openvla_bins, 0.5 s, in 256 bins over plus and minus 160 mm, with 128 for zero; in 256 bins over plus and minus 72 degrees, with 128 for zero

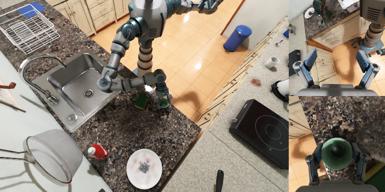R 132 57 868, 21 79 57, -88 41 -24, 69. L 379 -545 804, -55 78 30, -42 -57 71, 96. Base. Camera 845, 4 -43 -90

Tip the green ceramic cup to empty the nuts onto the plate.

127 130 128 128 128 128 254 128 128 128 128 128 128 255 128 128 128
